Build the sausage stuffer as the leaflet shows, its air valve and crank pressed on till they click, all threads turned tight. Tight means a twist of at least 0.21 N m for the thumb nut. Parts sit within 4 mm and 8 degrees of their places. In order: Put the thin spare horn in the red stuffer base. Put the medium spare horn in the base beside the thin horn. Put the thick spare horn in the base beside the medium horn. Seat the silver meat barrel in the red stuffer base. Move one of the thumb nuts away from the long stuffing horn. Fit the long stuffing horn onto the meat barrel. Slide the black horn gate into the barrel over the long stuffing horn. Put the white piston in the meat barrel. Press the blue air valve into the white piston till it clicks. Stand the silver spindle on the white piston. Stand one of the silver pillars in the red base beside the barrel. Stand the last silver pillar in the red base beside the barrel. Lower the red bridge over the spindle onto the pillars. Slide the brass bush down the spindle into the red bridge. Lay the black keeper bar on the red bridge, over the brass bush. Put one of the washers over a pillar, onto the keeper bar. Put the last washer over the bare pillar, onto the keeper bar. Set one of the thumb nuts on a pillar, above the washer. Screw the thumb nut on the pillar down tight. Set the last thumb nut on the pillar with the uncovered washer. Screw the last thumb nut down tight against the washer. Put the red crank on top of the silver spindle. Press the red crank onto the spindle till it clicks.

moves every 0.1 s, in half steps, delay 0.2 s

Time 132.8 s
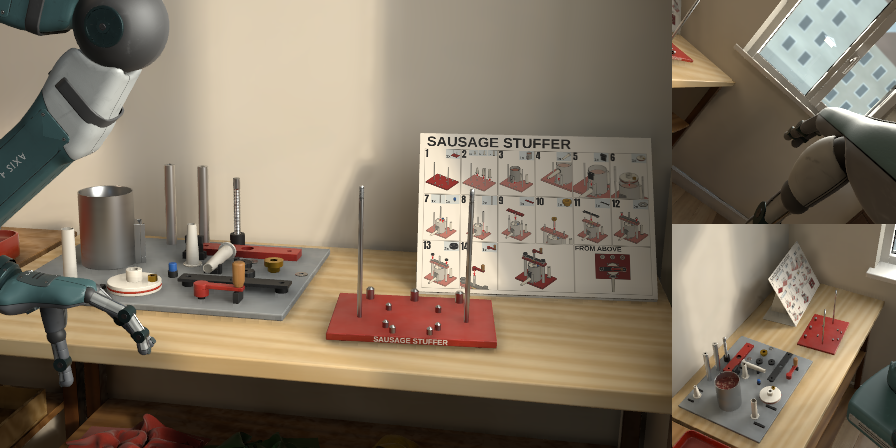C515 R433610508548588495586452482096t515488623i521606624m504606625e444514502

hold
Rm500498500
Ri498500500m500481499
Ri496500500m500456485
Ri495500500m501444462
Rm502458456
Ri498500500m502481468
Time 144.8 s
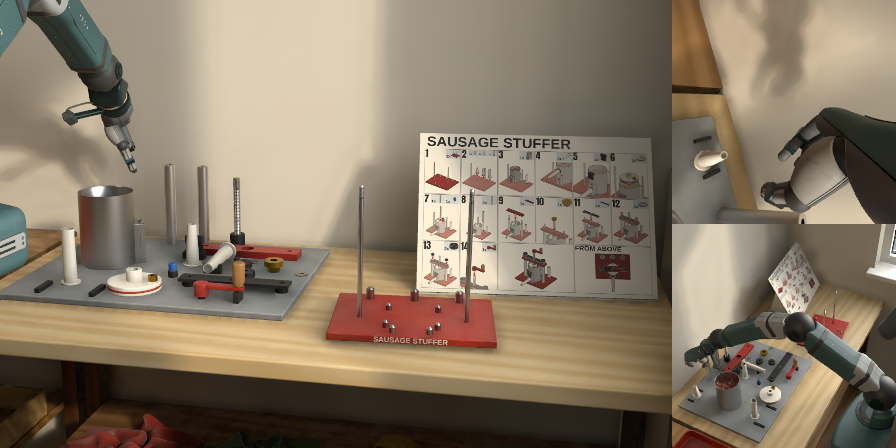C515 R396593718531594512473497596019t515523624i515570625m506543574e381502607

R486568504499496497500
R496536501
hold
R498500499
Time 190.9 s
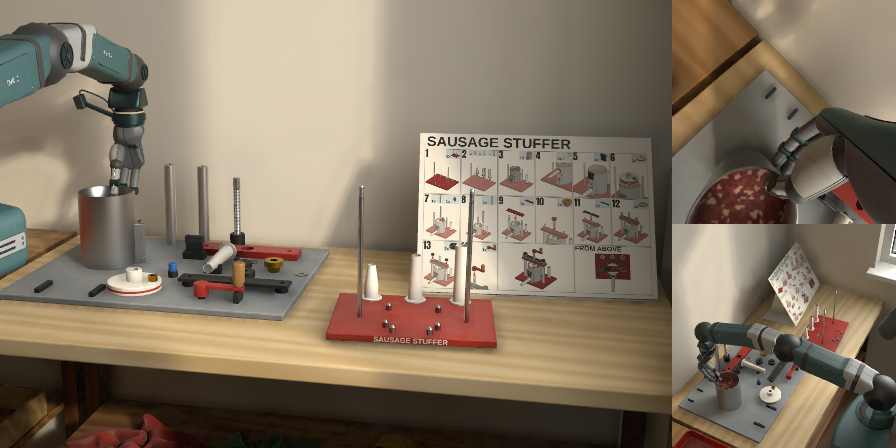C515 R394604697489580441514560579013t515531625i521560625m504558625e385531618

Ri500495500m500495500
Ri500495500m500499499
Rt500502500m500498499
Rt501510498i500496498m500496498
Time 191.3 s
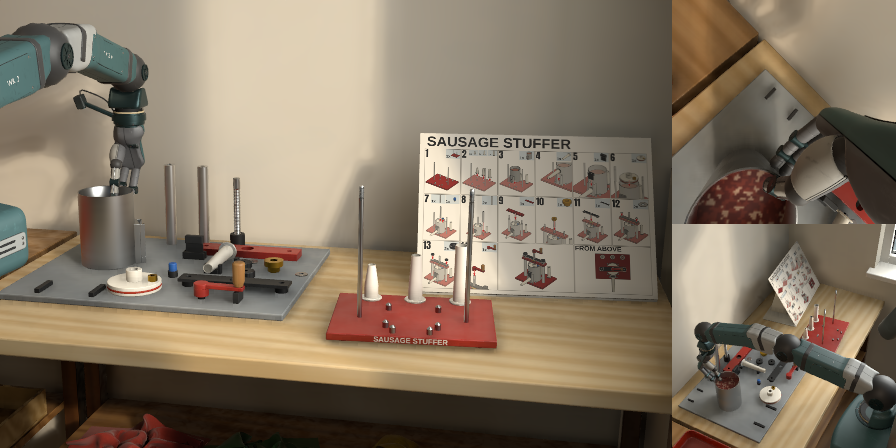C515 R394604697490580441514560579010t515529625i521555626m504554626e385531618

Rt501511497i500495497m500495498
Rt501511497m500494498
Rt501511497i499495498
R498500499t501512497i499494498m501493497
Rt501513497m501493497
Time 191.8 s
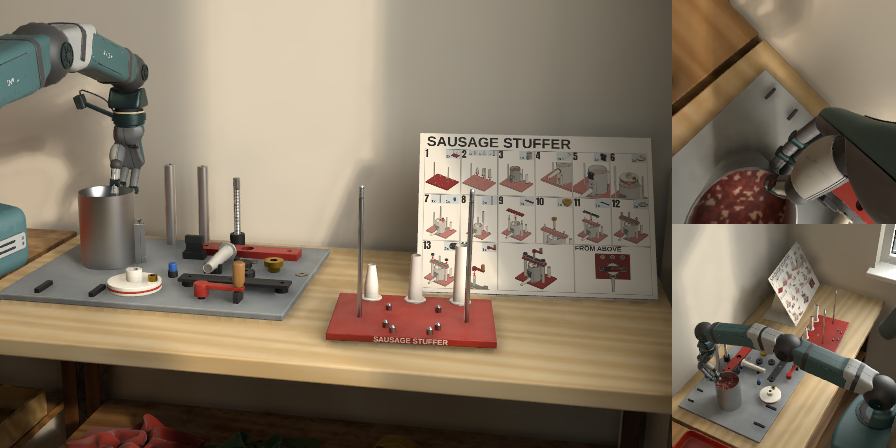C515 R394604697490580441514560579006t515532624i521553625m504554626e385531618

R499500497498502499500t501514496i499494498
R501500498498508499500t501515495i499493497m501492496
R503500499498516499500t501516495
R505500497497526501500t501517495i500492497m501491496
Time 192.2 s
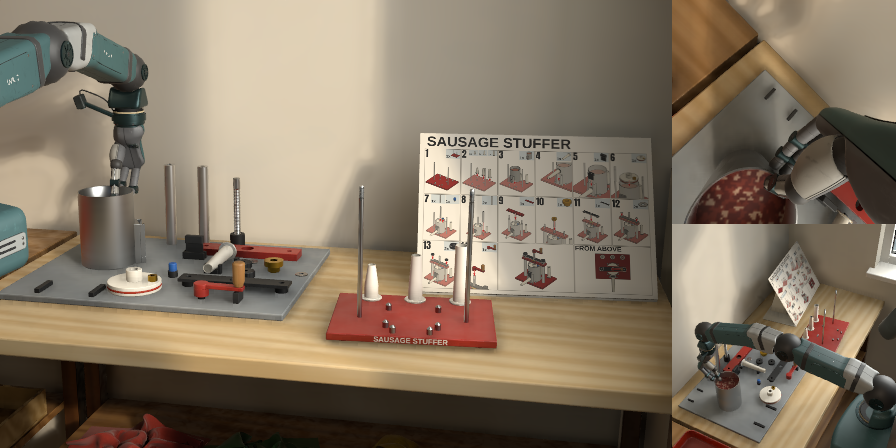C515 R394604697489580442514559579006t515532624i521552625m504554626e385530617

R508498496497536501500t501518494
R510498495497540501500t501519494m500490495
R511498493497540501500t501521493m500489495
R518500491496540501500t502522492i499494497m500488494
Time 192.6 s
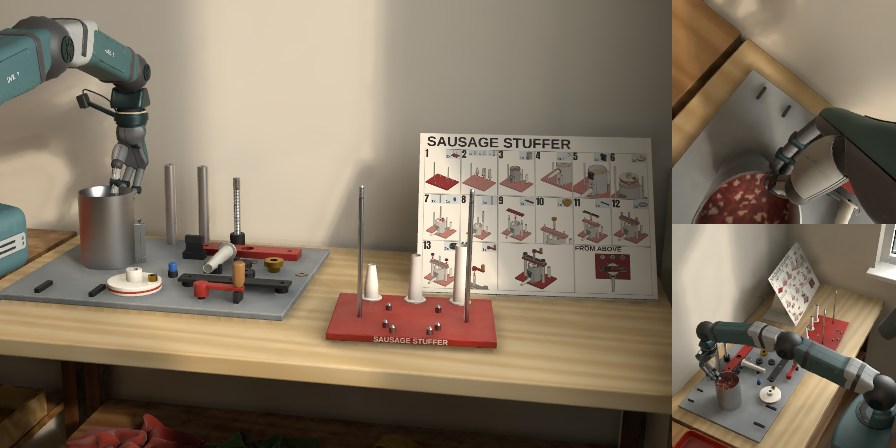C515 R394604697480581444527559576005t515531624i521550624m504554626e386528617

R523500488496540501500
R524500484496540501500t504524492m502485493
R520500483496542501500t504524491i499493497m502484492
R519502481496542501500
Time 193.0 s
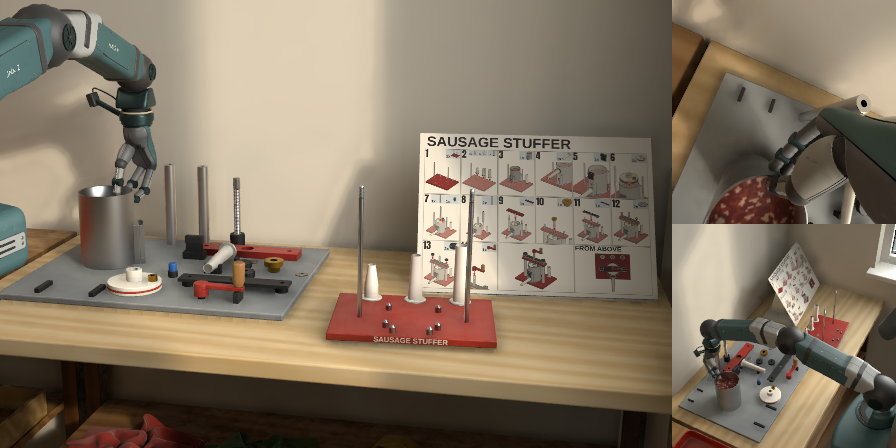C515 R396604697465581452547559566005t514532624i521549623m503557627e388524615

R519502479496542501500t504525490i499491496m500482491
R517502478495540503500t506526490
R515502478493540502500t506527489i500491495m503481490
R513502477493540502500
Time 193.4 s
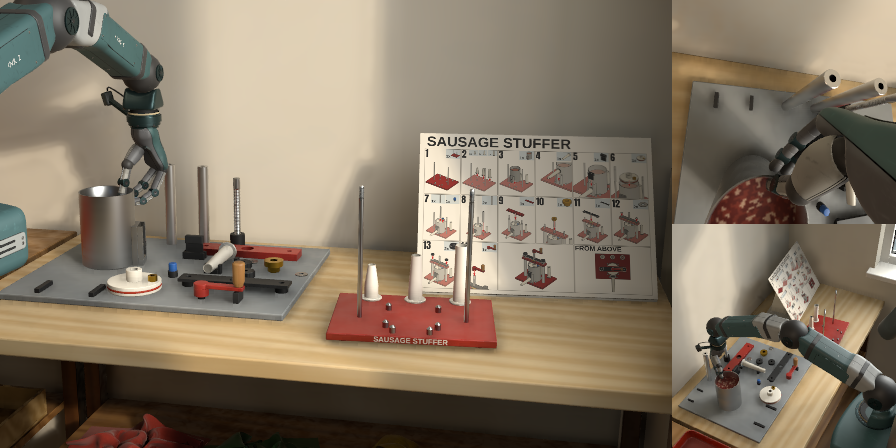C515 R399604695455581463561558553005t513532624i520549624m503557627e390517613

R512502474495542503500t505529488i499490495m504480490
R510502474495542503500t504530487m505480489
R508502473495542503500
R506504475495540503500t503532486i499488494m503478488
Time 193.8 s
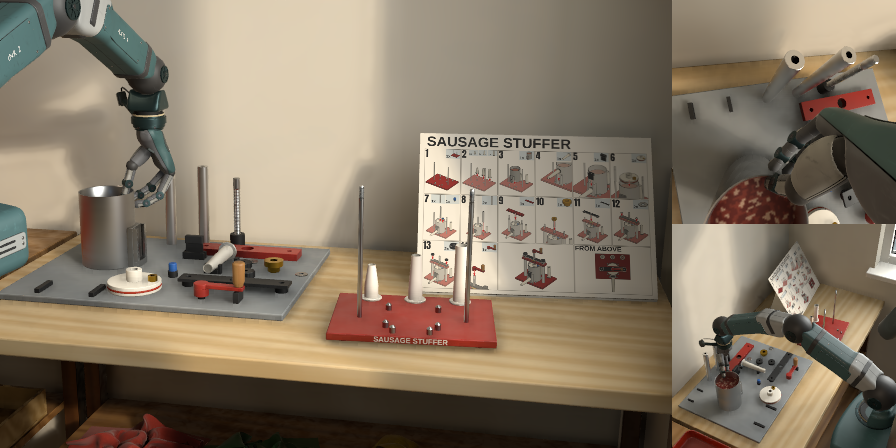C515 R402604693446581477573559535005t515532624i522548623m500557627e391512610

R504502474495540503500
R503504471493540502500t503534485i500487494
R501504471495542503500t502536484i501485493
R499504470496542501500t503537483
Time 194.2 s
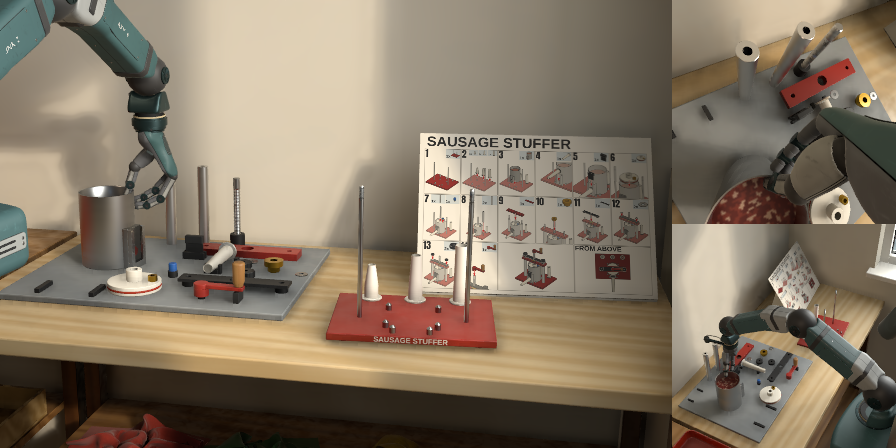C515 R404603689441580495580559511007t516532624i518550624m504557627e392506607

R496504472496540501500t503538482m500477487
R495504475496538501500
R496504478496534501500t505539481m500476486
R495504484496522501500
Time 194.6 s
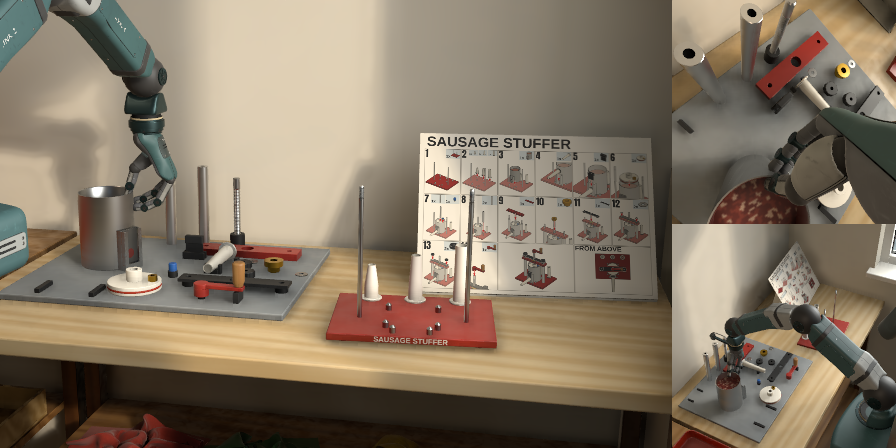C515 R405603685441580511579560488006t514532624i521548623m506558627e391501604

Rt507540480i498487493m501474486
Rt508541479i498486492m501474485
hold
Rt508543477i498485491m501473484
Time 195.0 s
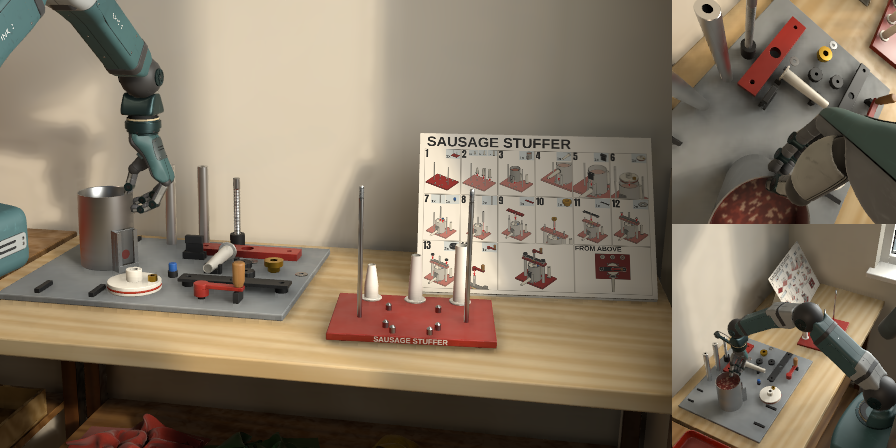C515 R405603683443580520576560476005t513532624i521548623m504558627e391498603

R494506492497506501500
R495504490497512501500t509544476i498483491
R492504485497520501500
R491504482497526501500
R489506482498528499500
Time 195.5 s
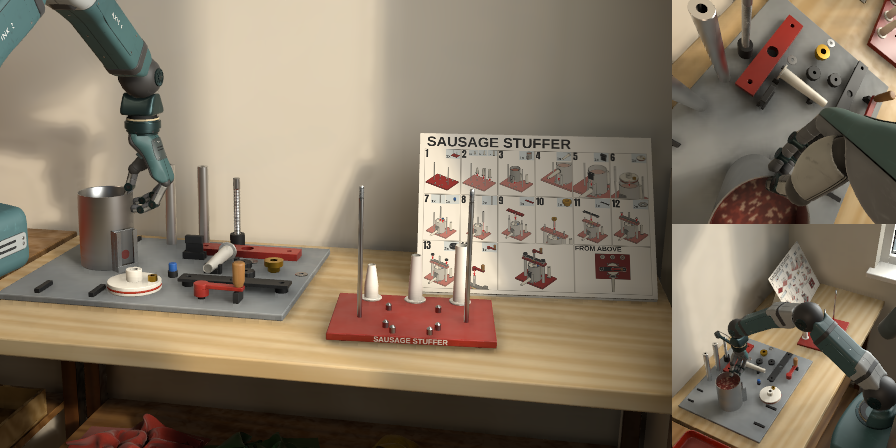C515 R405603682444580521575560473005t513532624i521548623m505558627e391498602

R490506484498524499500
R491506489497516501500
R492506493t510544476i498484491m501472483
hold
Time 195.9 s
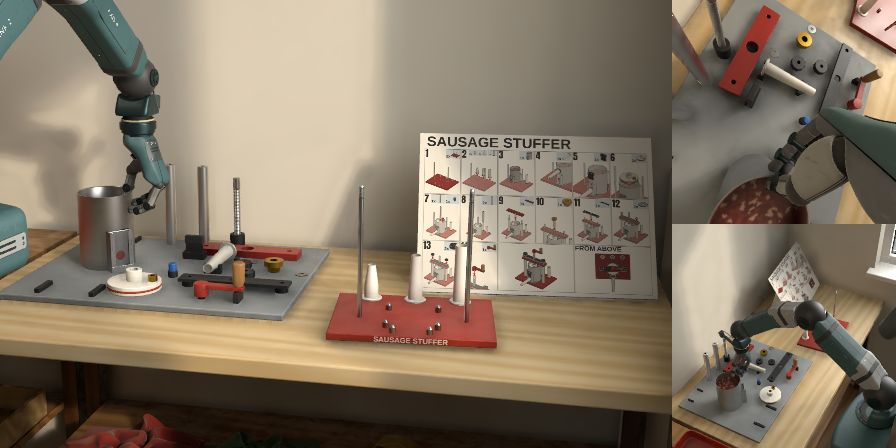C515 R405603680448580530570560461005t513532624i521548623m505558627e390495601

hold
Rt505524491i499492496m501485493
Rt501500500i501500500m501500500
Rt500498500i500502500m500502500
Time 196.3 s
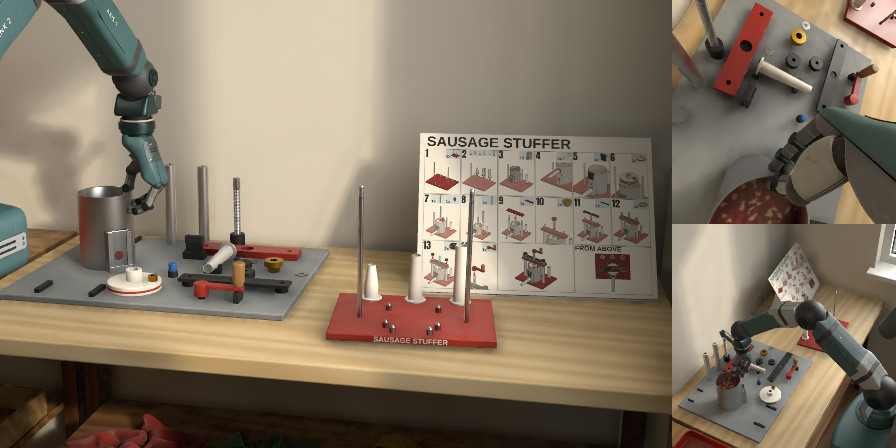C515 R405603680449580531568560459005t513532624i521548623m504558627e390495600

Rt499496500i500504500m499505500
R494504500500500500500t500491499i500515500m500512499
R498502499t501486500i501524501m500515499
R500500500t501493500i500525500m500511499
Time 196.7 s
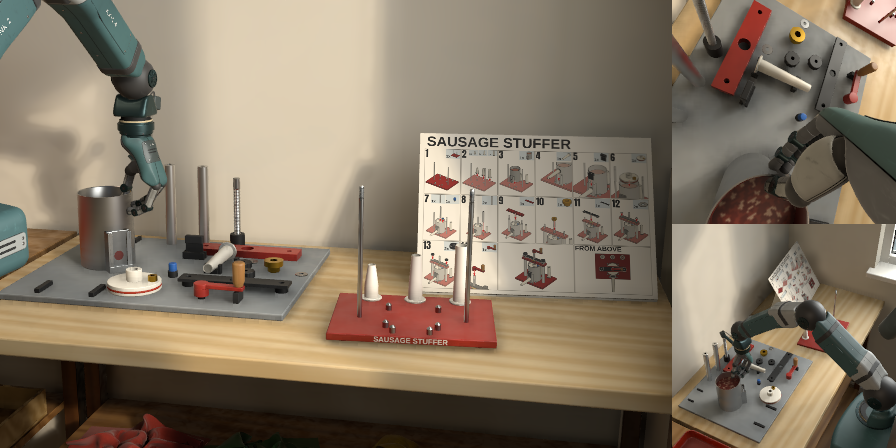C515 R404604679449580531568560458011t513530624i521551624m505560627e390495600

Rt501498500i499512501m499505499
Ri499501501m499500500
hold
Rm500499500
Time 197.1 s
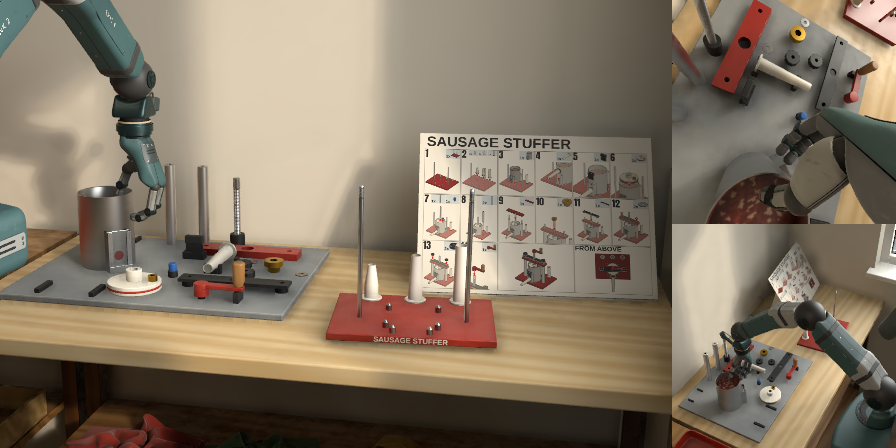C515 R404604679449580531568560458040t514520624i521576624m505573625e390495600

hold
hold
hold
R500478500
R500454500
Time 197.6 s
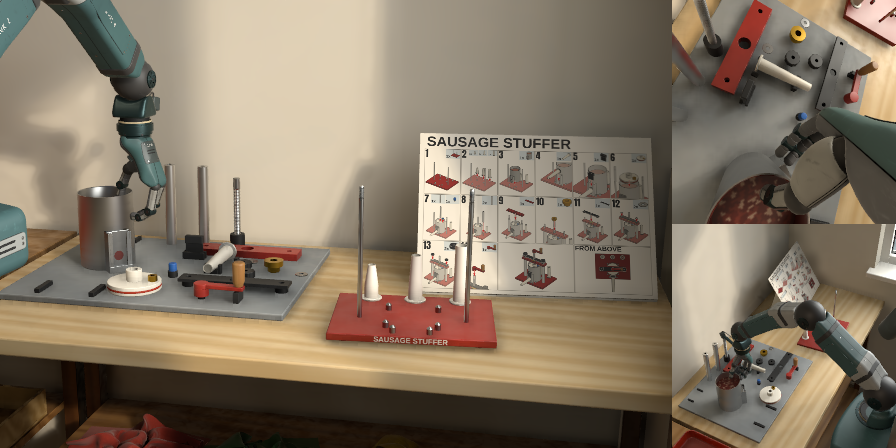C515 R404604679449580531568560458036t515521624i521573626m504572625e390495600

R500442500503500499500
R498446499507498498500t501494501i500507500m500507500
R499460497516496495500t501482501i500518500m500519500
R499472497528494492500t500471500i500529500m500527501
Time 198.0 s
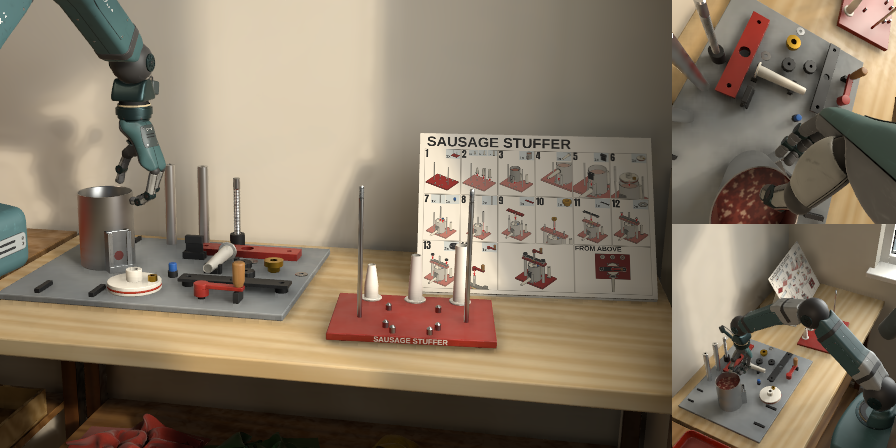C515 R404595679449580532568560459037t515521624i521573626m504572625e389492598

R499478496535494490500t500467495i500535493m500536495
R497480495537494488500t500472491i500527490m500525494
R495484496537494488500t500483492m500518493
R490490499537492488500t500491495i500507495m500508496
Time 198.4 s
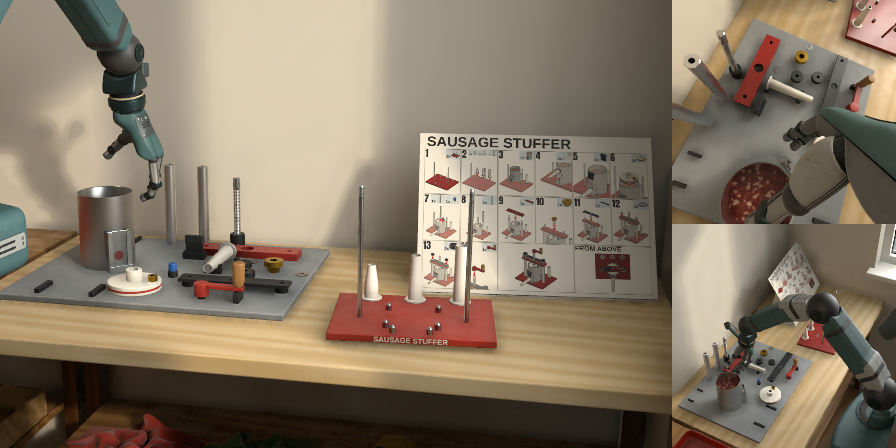C515 R403589679452575546573563474096t515489623i521607624m504606624e387484590

R487494502535492488500i500503498
R482496503535490488500
R482496503535490488500
R482496503537492488500
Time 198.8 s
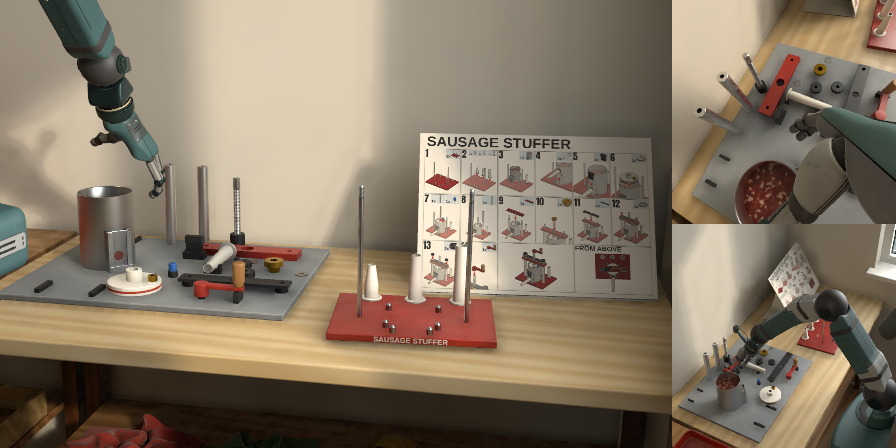C515 R401587680455565561579560495096t515477617i521618617m504618619e385478584

R482496503537492488500
R482498503538492487500
R480500504538492487500
R480498504537492488500
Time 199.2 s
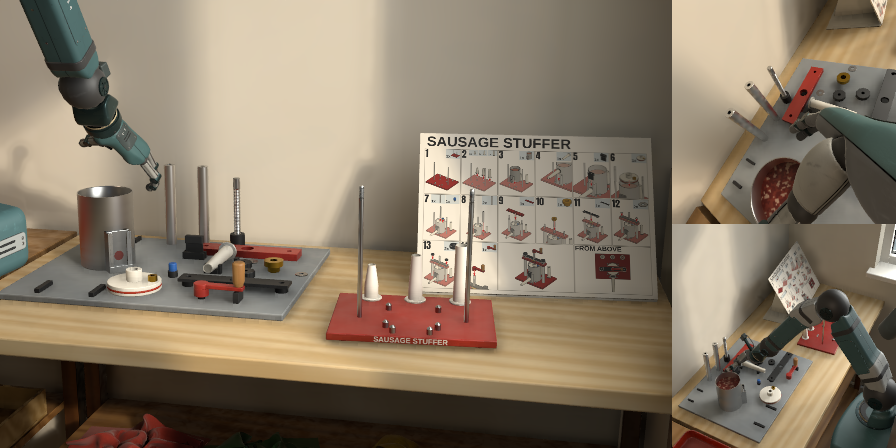C515 R398585681456552573584551515096t515476616i521617617m504618619e383477582

R480498504537492488500
R480498502537494488500
R482500503537494488500
R484504504538494487500
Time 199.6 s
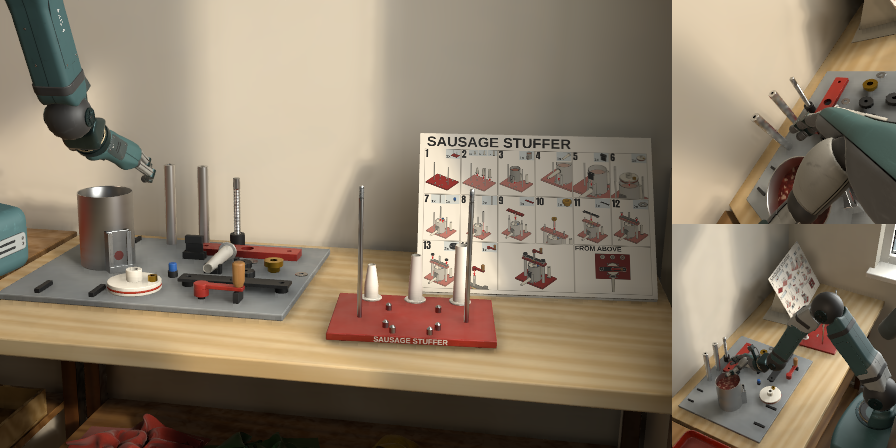C515 R394584682456538581587539529096t515476616i521617617m504618619e383480586

R488512505538496487500
R493520502538496487500
R497524501537498488500
R498526499537500488500
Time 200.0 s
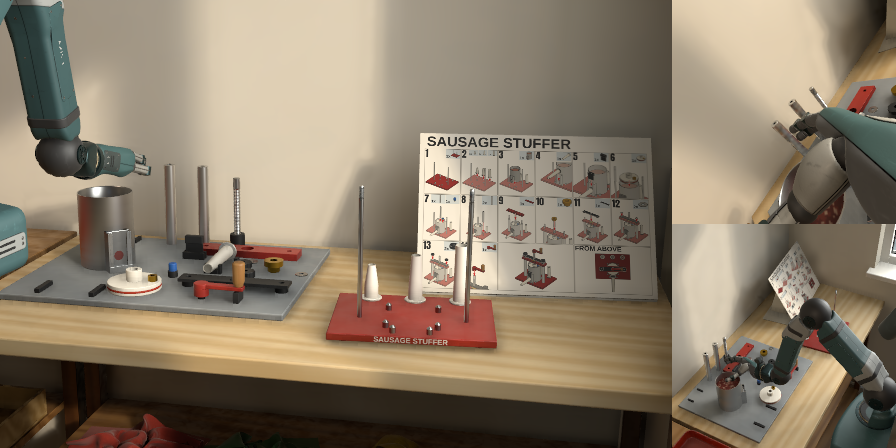C515 R391584683455521587589522541096t515476616i521617617m504618619e383487595

R500526500530500490500
R500524500521500494500
R502516501511500497500
hold
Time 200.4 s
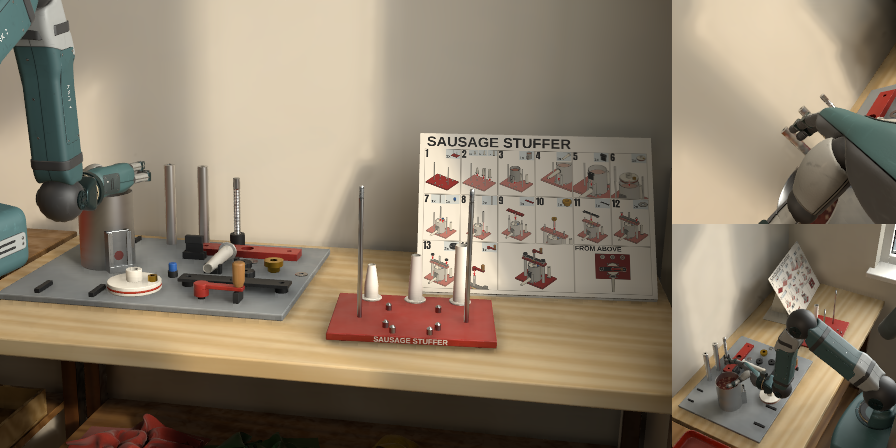C515 R391589683455503589589502545096t515476616i521617617m504618619e385502606

hold
hold
R502522501
R502546501
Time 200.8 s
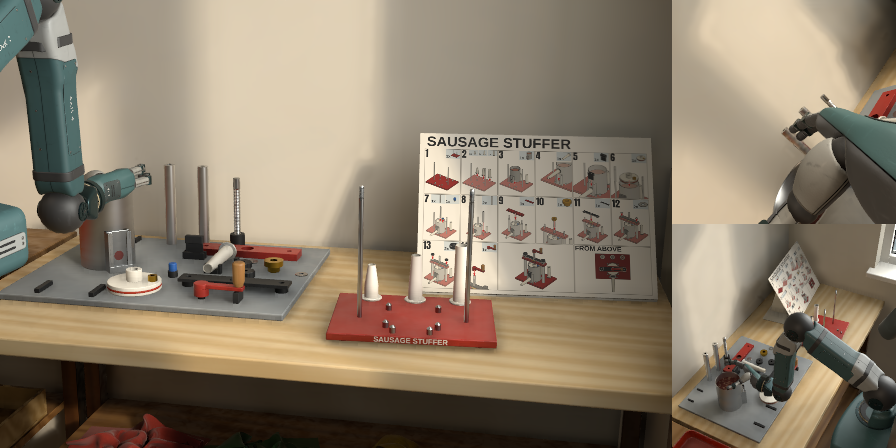C515 R391590683455500589589500545096t515476616i521617617m504618619e386506609

R502564501
R500568500
R501558498
R500544500
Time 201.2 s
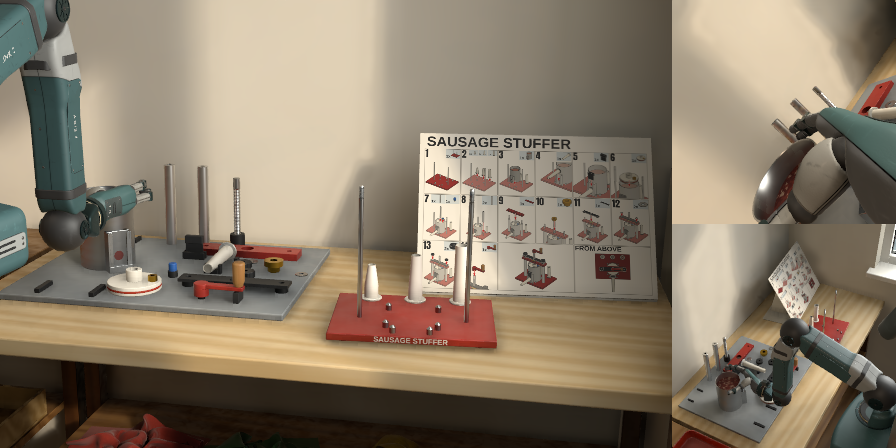C515 R391600683455500589589500545096t515476616i521617617m504618619e386513612

R500524500
hold
hold
Rt500502501i500495503m500494503
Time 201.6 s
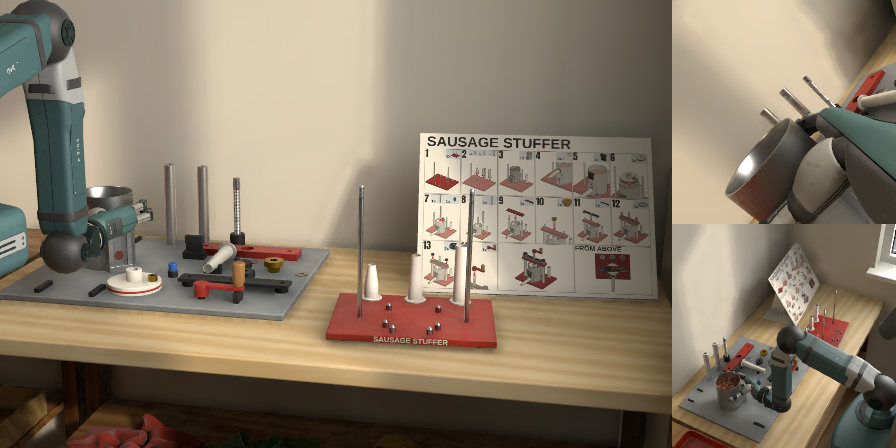C515 R391608683455500589589500545096t515476616i521617617m504618619e387523615

Rt500505503
Ri500495503m500495503
Ri500495503m500496503
Rt500502501i500496503m500496503
Ri500496503m500495503
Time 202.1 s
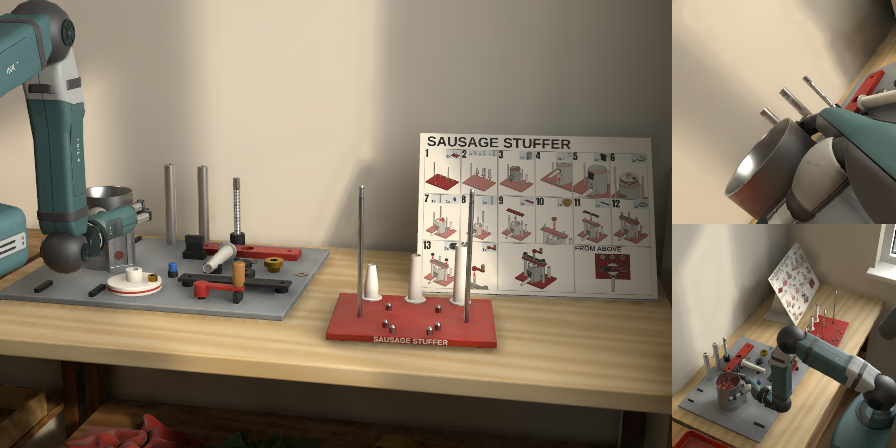C515 R391608683455500589589500545096t515479618i521613620m504613621e387523615

Rt500497498i500494503m500494502
Rt500496498i500497501m500494501
Rm500495500
Rm500495500
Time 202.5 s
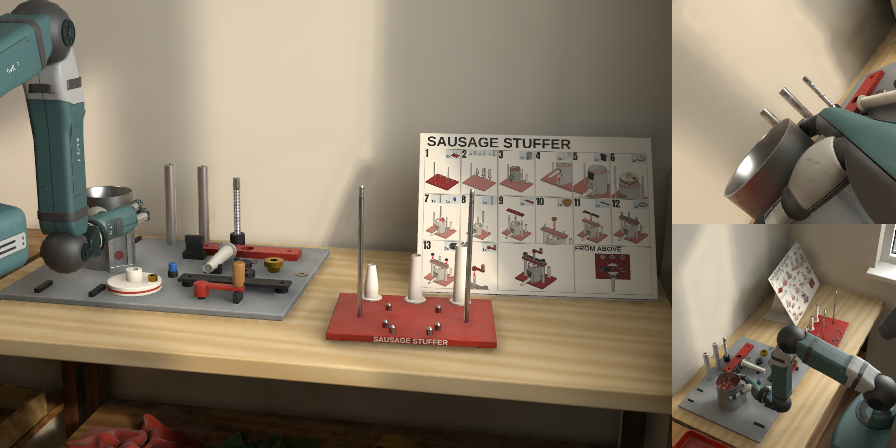C515 R391608683455500589589500545096t515482620i521611622m504608625e387523615

Rm500495500
Rm500494501
Rt500506502i500494502m500498500
Rt500519506i500485505m500494501
Rt501535506i499475505m500488500
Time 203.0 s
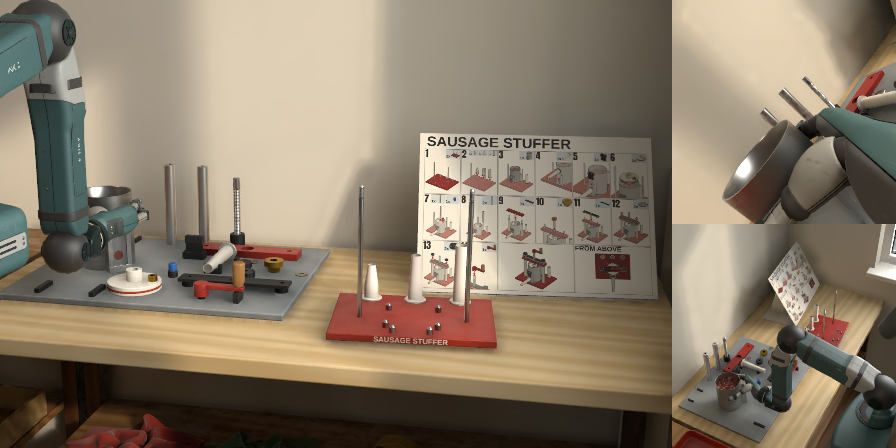C515 R391607683455500590590500545096t515478618i521609623m504600625e387523615

Rt501545503i498467504m500483499
Ri499468504
Rm500482499
hold
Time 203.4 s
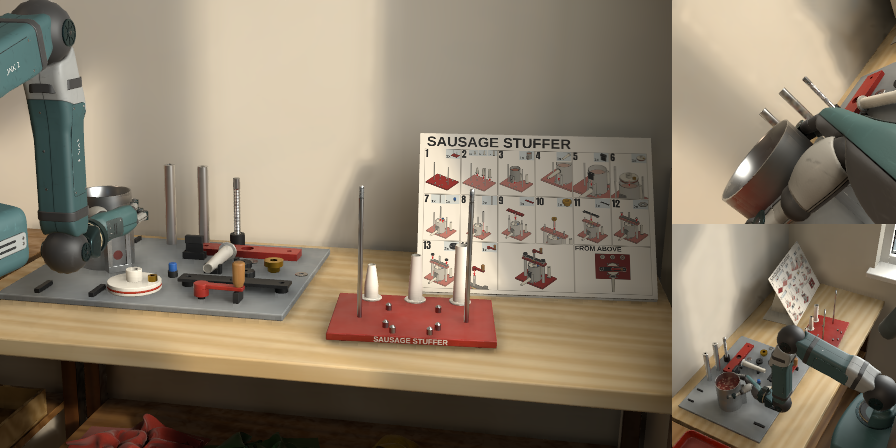C515 R391607683455500589589500545096t515489622i521602625m504599625e387523615

hold
hold
R499500502
R499500502
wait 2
R499482504
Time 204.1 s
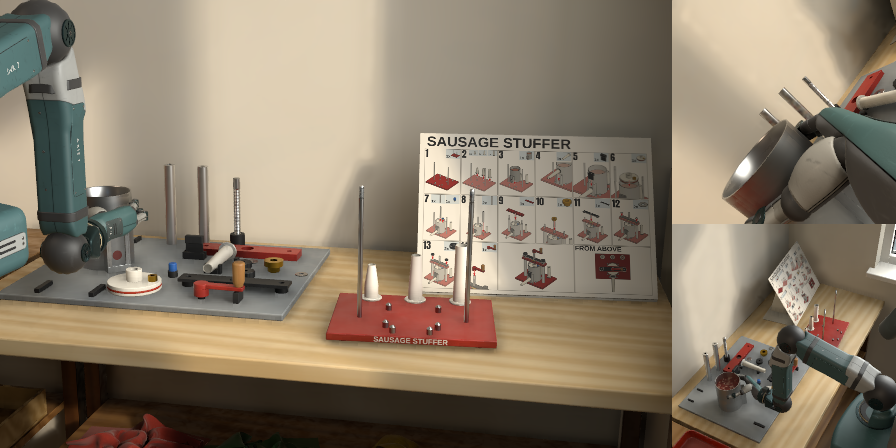C515 R391608683455500589589500545096t515489623i522604625m504600625e387523615

R499462502
R492438498
R483426486503496499500t506538501i500467504m502479500
R462430474503494499500
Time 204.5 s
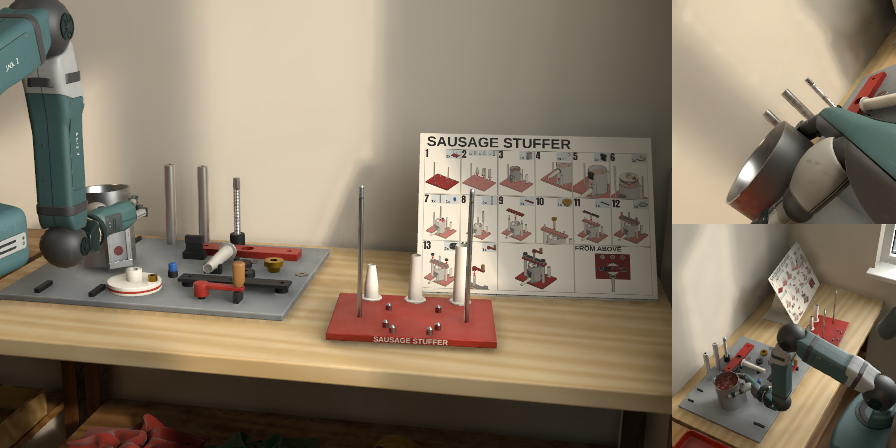C515 R391604683455501589589501545096t509490622i521604625m503601625e387520614

R444448464500490500500t509538501i499467504
R434462457500488500500
R431468452500488500500
R432472448500486500500t509538501
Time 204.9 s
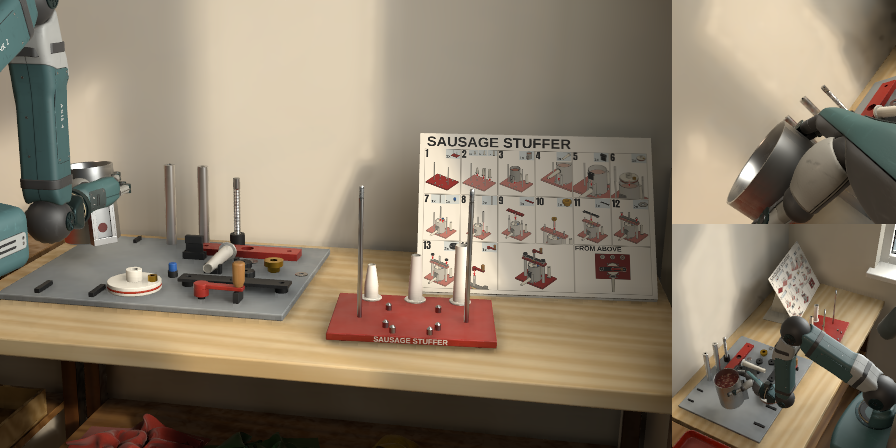C515 R382593678451500587587500549096t510490623i521604625m503601625e383508610

R433472446500486500500
R436472444502486501500
R438472443502486501500
R444474445500486500500
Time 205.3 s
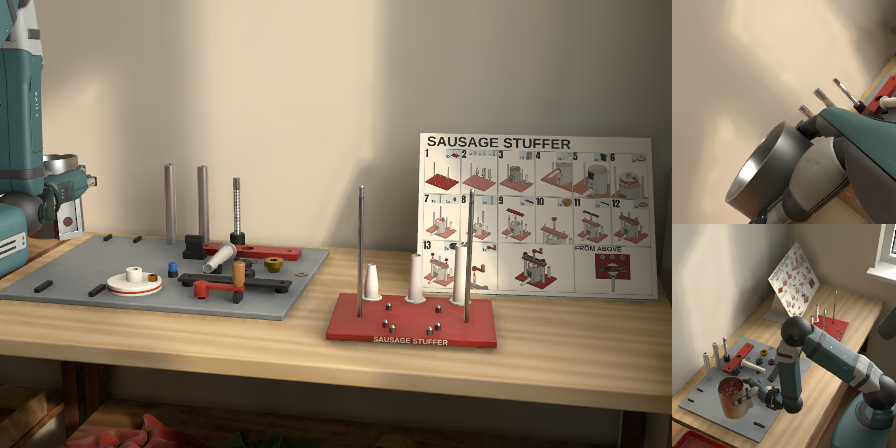C515 R369588667443501582582500557096t512490623i520604625m503601625e376503608

R450476447500488500500
R459478456502490501500
R468484467502492501500t507537501i499466504m501479500
R483488482
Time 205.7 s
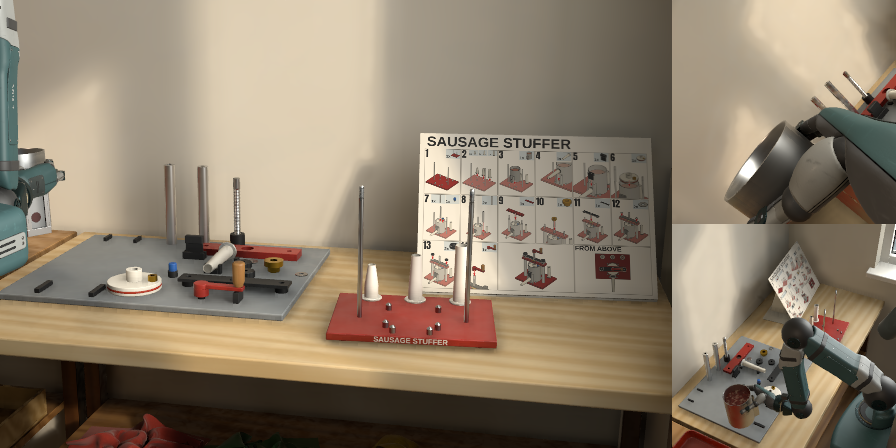C515 R360584657437500578578500563096t513490623i520604625m503601625e370499605

R492494491500498500500
hold
hold
R500484500t505536501
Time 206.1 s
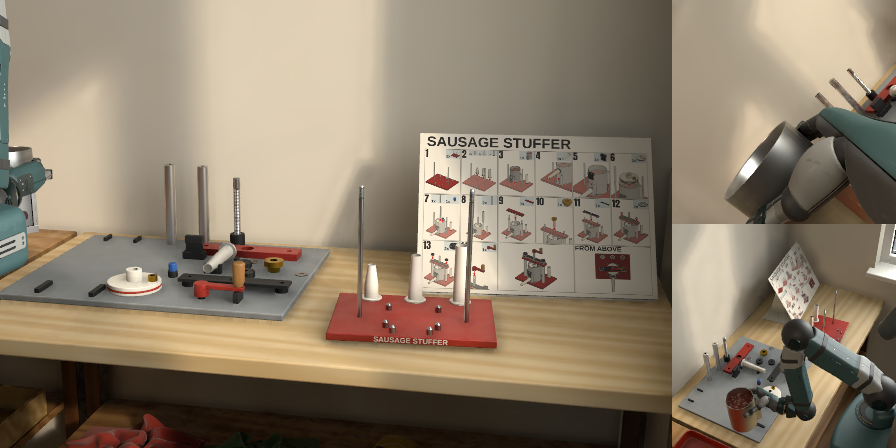C515 R355583653434500575575500566096t514490623i519604625m501601626e367498604

R501472498
R501468498
R501474498
R501482498t504536501i501466504m503478499
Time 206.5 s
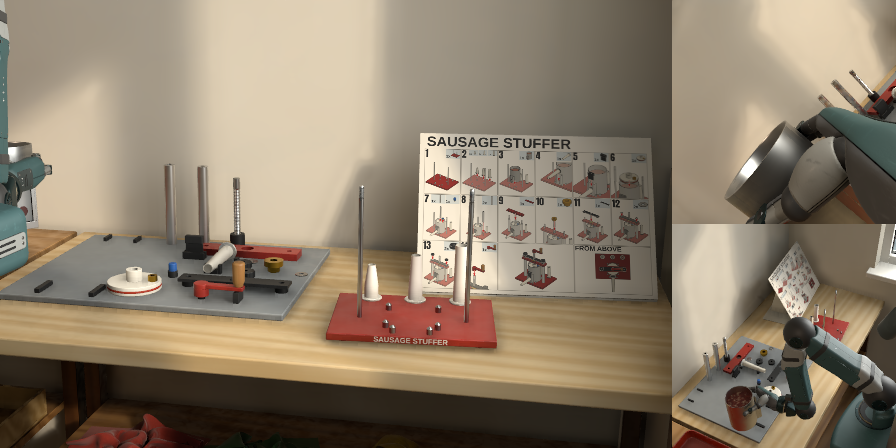C515 R355580653434500575575500566096t514490623i519604624m501601626e367496603

hold
hold
hold
hold
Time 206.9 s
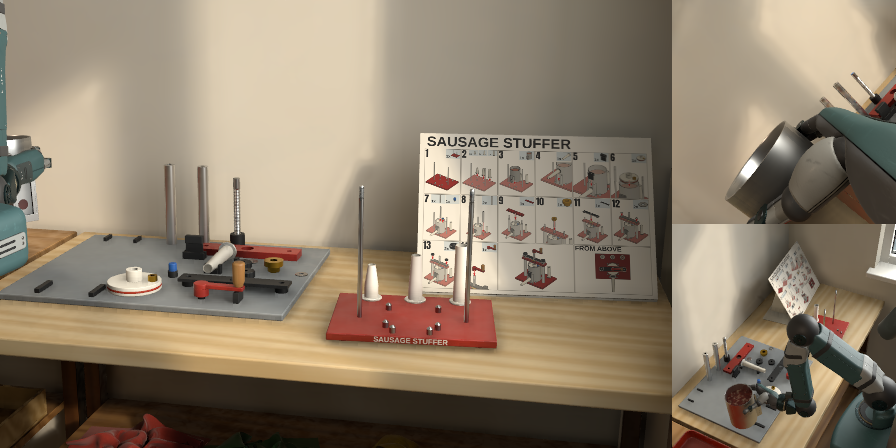C515 R355578653434500575575500566096t513490623i520604625m502601626e368492600

hold
R501496496t504535501i500466504
hold
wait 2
B500500499
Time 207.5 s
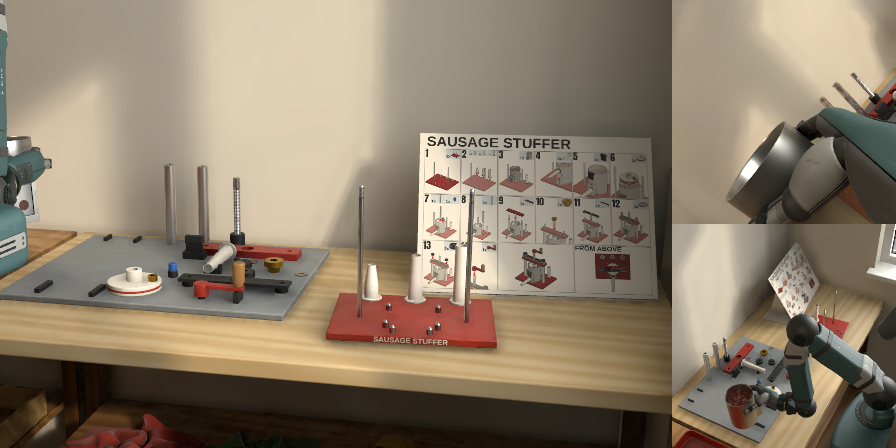C515 R355578653434500575575500566096t512490623i520604625m502601626e368493600

B500500494
B500500485
R501494498 B500500475
B500500467
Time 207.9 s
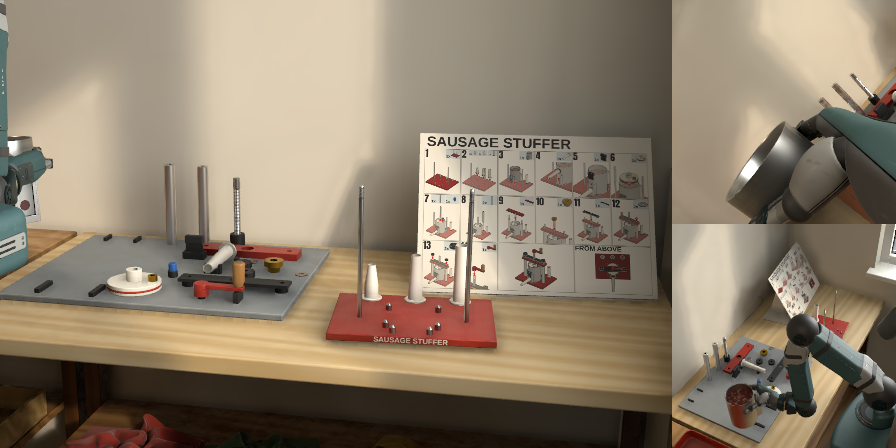C515 R357578653435500576576500565096t512490623i520604625m502601626e368493601

Rt506534501i500464503m503477499 B500500460
R501494498 B500500452
R503494499 B500500445
B500500439
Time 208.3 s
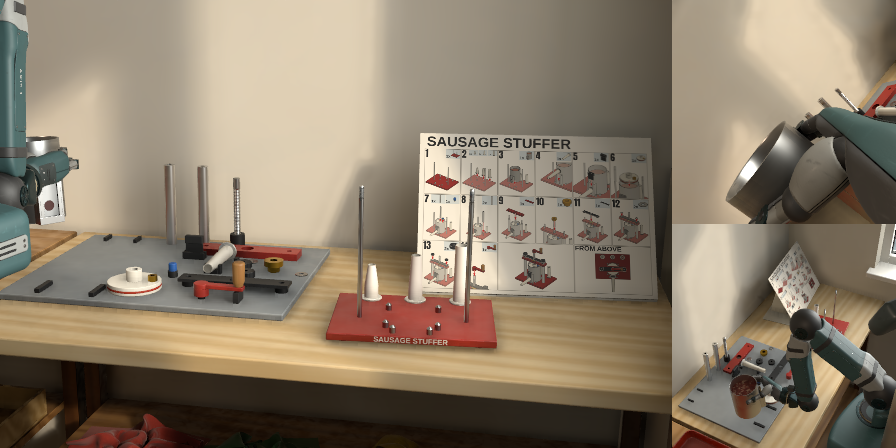C515 R370578653443500582582500557096t512490623i520603625m502601626e375493600

B500500433
B500500427
R501494496 B500500423
B500500419
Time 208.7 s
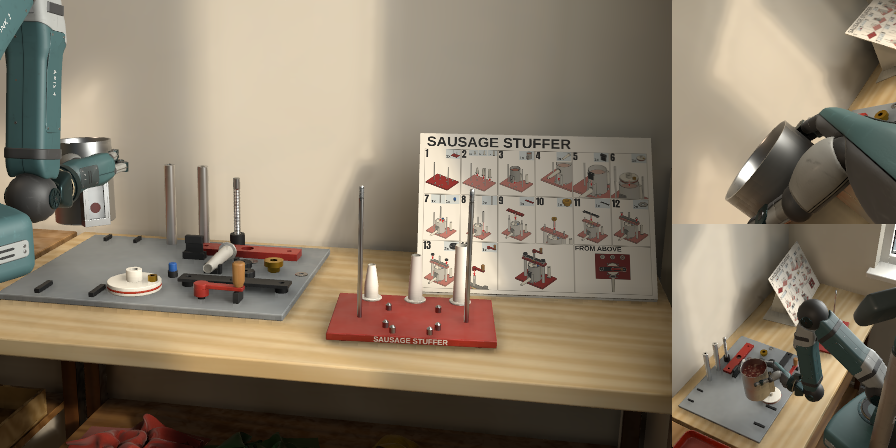C515 R394578651459500591591500541096t513490623i520603625m502601626e388492598

B500500415
R501496498498500499500 B500500413
B500500412
B500500411
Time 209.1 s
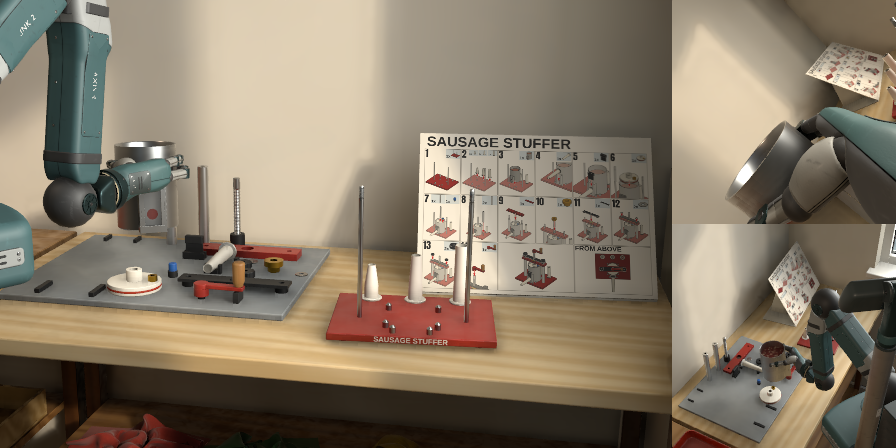C515 R423578641481500598598500519096t513490623i520603625m502601626e405492591

Rt505532501m503476499 B500500411
B500500412
B500500414
R499494497 B500500416
